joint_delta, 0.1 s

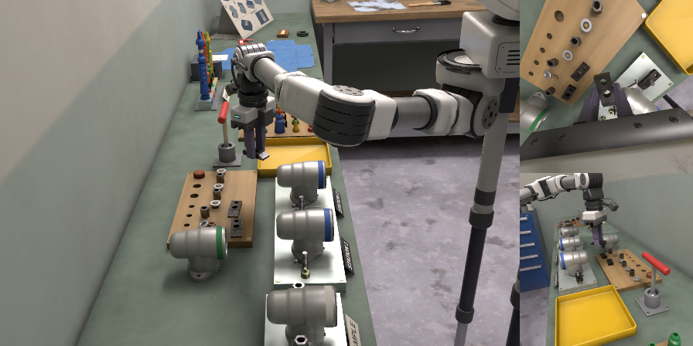R joints -45 103 85 111 77 89 -31, 686 -100 152, 1 -1 -100, -60 -80 0, 25. Torso joints 625. Base. Camera 600 1145 746, 6 -88 -46, -100 -4 -5

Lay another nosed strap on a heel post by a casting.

R456540485539456488233475 B500500500
